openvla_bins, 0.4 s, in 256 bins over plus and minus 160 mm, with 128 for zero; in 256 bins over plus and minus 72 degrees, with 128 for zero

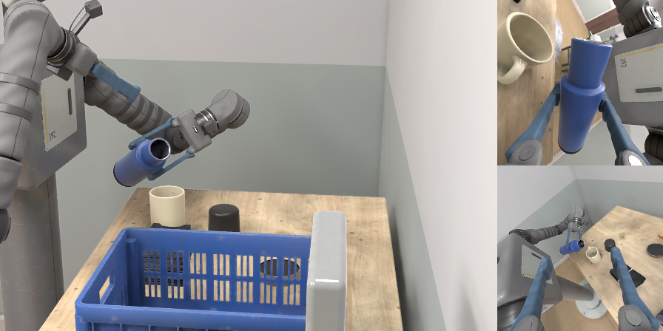R -275 -167 1607, 35 25 90, 79 43 -43, 124. L -246 -13 1965, -80 51 -31, -52 -85 -4, 70. Camera 1656, 0 -95 -32

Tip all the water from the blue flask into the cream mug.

128 128 128 128 128 128 255 128 131 129 133 127 130 125
